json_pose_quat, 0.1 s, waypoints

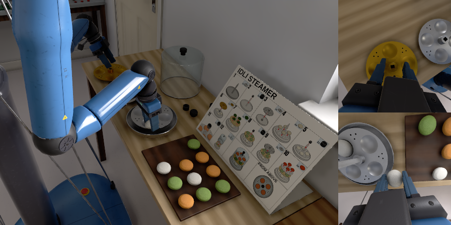R 339 -106 90, 14 1 -99, 9 -100 0, 40. L 359 421 63, 38 -32 -87, -64 -77 0, 46. Base. Camera 16 -785 744, 39 68 -63, 88 -47 5
{"right": {"position": [0.339, -0.106, 0.090], "rotation": [0.002, -0.996, -0.046, -0.073], "gripper": 0.040}, "left": {"position": [0.359, 0.421, 0.063], "rotation": [0.088, 0.908, -0.330, 0.244], "gripper": 0.046}, "base": [0.000, 0.000, 0.000]}

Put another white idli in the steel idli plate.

{"right": {"position": [0.323, -0.035, 0.083], "rotation": [0.003, -0.997, -0.045, -0.067], "gripper": 0.039}}
